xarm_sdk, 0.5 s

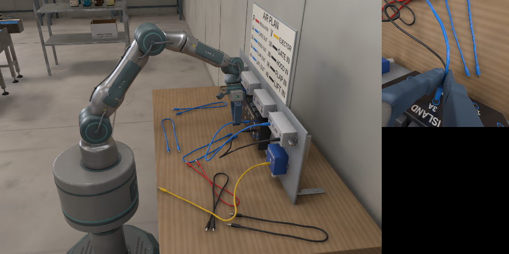R 620 108 913, 9 -30 -95, -11 94 -31, 5. Base. Camera 414 -1222 1663, 0 87 -50, 100 -1 -1
arm.set_servo_cartesian([620.1, 107.9, 912.6, -161.8, 2.9, -172.3])
arm.set_gripper_position(48)
base.move(0.0, 0.0, 0.0)

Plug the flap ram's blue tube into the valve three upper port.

arm.set_servo_cartesian([625.3, 108.7, 913.0, -161.7, 3.0, -172.2])
arm.set_gripper_position(57)
